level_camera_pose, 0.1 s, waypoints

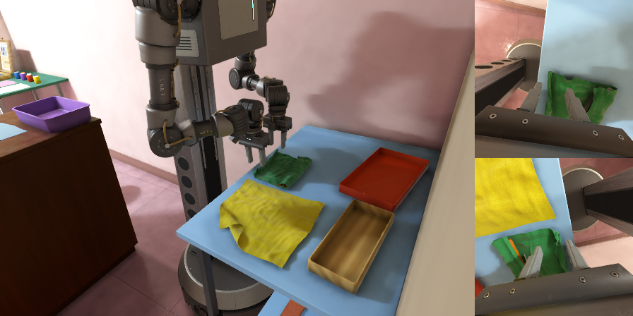R 35 560 962, 7 100 2, -78 4 62, 46. L 130 562 1102, 0 100 0, 78 0 -62, 46. Base. Camera 623, -3 49 87, 100 7 0
R509640491507600502422504562046 L533641525500600500578500438046 B500500500

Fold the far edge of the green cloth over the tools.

R508647491501600500422500562038 L531647526500600500578500438032 B500500501
